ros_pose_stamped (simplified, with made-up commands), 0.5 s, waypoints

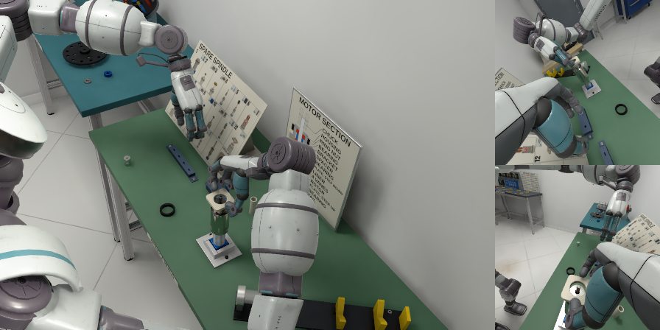R 592 -20 213, -40 0 -92, 0 100 0, 31, tips 24 23 136, 25 93 136, 9 56 79. L 642 263 221, -1 -1 -100, -3 100 0, 54, tips 22 -21 153, 33 -95 155, 9 -95 155. Base. Camera 162 -707 1143, 42 57 -70, 84 -54 7
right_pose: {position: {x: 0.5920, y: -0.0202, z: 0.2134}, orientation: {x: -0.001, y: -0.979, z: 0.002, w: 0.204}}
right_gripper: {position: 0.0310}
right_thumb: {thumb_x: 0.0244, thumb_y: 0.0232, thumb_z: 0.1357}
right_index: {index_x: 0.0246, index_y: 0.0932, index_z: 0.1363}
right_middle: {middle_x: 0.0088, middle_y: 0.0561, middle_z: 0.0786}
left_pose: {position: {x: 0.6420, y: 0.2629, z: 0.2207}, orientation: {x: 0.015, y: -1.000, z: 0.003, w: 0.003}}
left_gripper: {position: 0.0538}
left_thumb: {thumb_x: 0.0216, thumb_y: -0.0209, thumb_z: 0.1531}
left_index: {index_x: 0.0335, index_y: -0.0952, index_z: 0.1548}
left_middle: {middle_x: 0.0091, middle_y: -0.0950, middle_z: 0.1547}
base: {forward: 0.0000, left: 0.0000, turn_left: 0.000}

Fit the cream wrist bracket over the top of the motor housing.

right_pose: {position: {x: 0.5927, y: -0.0208, z: 0.2051}, orientation: {x: 0.000, y: -0.974, z: -0.006, w: 0.228}}
right_gripper: {position: 0.0157}
right_thumb: {thumb_x: 0.0243, thumb_y: 0.0289, thumb_z: 0.1344}
right_index: {index_x: 0.0251, index_y: 0.0878, index_z: 0.1349}
right_middle: {middle_x: 0.0088, middle_y: 0.0561, middle_z: 0.0785}
left_pose: {position: {x: 0.6421, y: 0.2629, z: 0.2206}, orientation: {x: 0.015, y: -1.000, z: 0.003, w: 0.003}}
left_gripper: {position: 0.0537}
left_thumb: {thumb_x: 0.0215, thumb_y: -0.0212, thumb_z: 0.1531}
left_index: {index_x: 0.0334, index_y: -0.0953, index_z: 0.1550}
base: {forward: -0.0001, left: -0.0001, turn_left: 0.000}
